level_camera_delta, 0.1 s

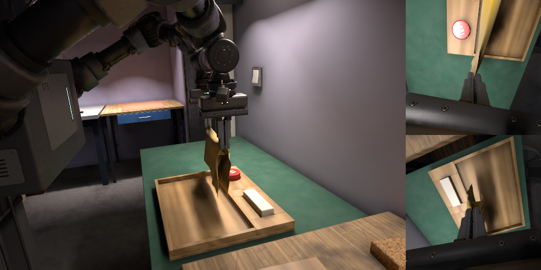R 42 191 590, 0 100 1, -99 0 -15, 3. L 4 191 830, 0 100 0, -99 0 -15, 2. Base. Camera 393, -2 27 96, 100 6 0

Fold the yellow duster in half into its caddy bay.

R525505460499491500503 L506505459500491500498 B500500500
